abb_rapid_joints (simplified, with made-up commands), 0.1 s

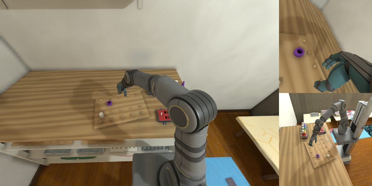R joints -7 17 22 96 1 31 -12, 500 254 95, 0 0 -100, 79 62 0, 43, tips 12 11 104, 20 67 105, 6 67 105. Torso joints 450. Base. Camera 20 157 583, 70 -2 -72, -3 -100 0
MoveAbsJ [-7.4,17.4,22.0,96.5,0.9,30.9,-12.4], v10, fine, tool0;
g_MoveTo 43.1;
Set_thumb [12.4,11.5,104.1];
Set_index [19.9,67.0,105.2];
Set_middle [5.8,67.3,104.9];
Set_torso [449.5];
Set_base [0.0,0.0,0.0];

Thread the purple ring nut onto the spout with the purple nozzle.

MoveAbsJ [-18.8,23.0,19.8,90.6,-7.2,30.8,-1.9], v500, fine, tool0;
g_MoveTo 43.2;
Set_thumb [12.5,10.9,104.0];
Set_index [19.9,66.7,105.1];
Set_base [0.1,-0.1,0.0];
